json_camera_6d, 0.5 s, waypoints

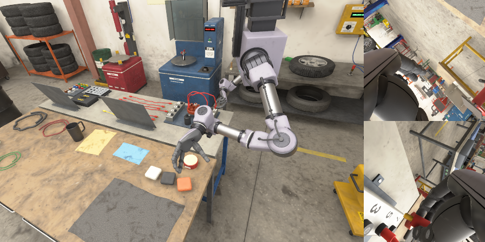R 281 -120 1556, -76 64 -11, 61 64 -47, 12, tips 15 33 124, 22 60 125, 5 59 125, -12 43 55, -28 40 51. L 40 165 720, 17 73 -66, 92 -36 -15, 96, tips 15 12 123, 26 -105 124, 5 -106 125, -16 -106 122, -40 -102 103. Base. Camera 1019, -8 -79 -61
{"right": {"position": [0.281, -0.120, 1.556], "rotation": [0.229, 0.426, 0.875, 0.611, 0.637, -0.470], "gripper": 0.012, "thumb": [0.015, 0.033, 0.124], "index": [0.022, 0.060, 0.125], "middle": [0.005, 0.059, 0.125], "ring": [-0.012, 0.043, 0.055], "little": [-0.028, 0.040, 0.051]}, "left": {"position": [0.040, 0.165, 0.720], "rotation": [0.349, 0.585, 0.732, 0.921, -0.359, -0.152], "gripper": 0.096, "thumb": [0.015, 0.012, 0.123], "index": [0.026, -0.105, 0.124], "middle": [0.005, -0.106, 0.125], "ring": [-0.016, -0.106, 0.122], "little": [-0.040, -0.102, 0.103]}, "base": [0.000, 0.000, 0.000]}

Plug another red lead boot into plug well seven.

{"right": {"position": [0.249, -0.066, 1.499], "rotation": [0.320, 0.669, 0.671, 0.108, 0.678, -0.727], "gripper": 0.000, "thumb": [0.019, 0.063, 0.111], "index": [0.021, 0.043, 0.118], "middle": [0.005, 0.045, 0.118], "ring": [-0.012, 0.042, 0.056], "little": [-0.028, 0.040, 0.051]}, "left": {"position": [0.040, 0.165, 0.720], "rotation": [0.349, 0.585, 0.732, 0.921, -0.359, -0.152], "gripper": 0.096, "thumb": [0.015, 0.012, 0.123], "index": [0.026, -0.105, 0.124], "middle": [0.005, -0.106, 0.125], "ring": [-0.016, -0.106, 0.122], "little": [-0.040, -0.102, 0.103]}, "base": [0.000, 0.000, 0.000]}
